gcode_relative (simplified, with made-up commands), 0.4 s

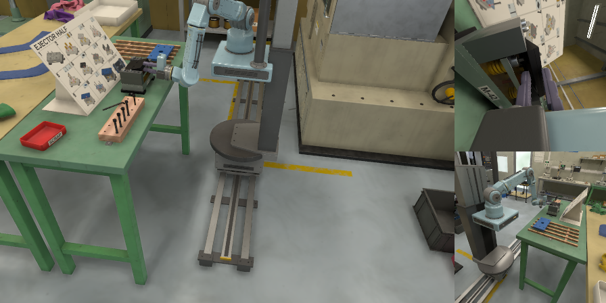R 432 474 914, 99 1 11, -11 -1 99, 18. Base. Camera -100 1825 1597, 8 -77 -63, -99 -14 4

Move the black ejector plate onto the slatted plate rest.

G91 G1 X-2.3 Y0.2 Z1.0 A0.2 B-0.2 C0.0 S14.6
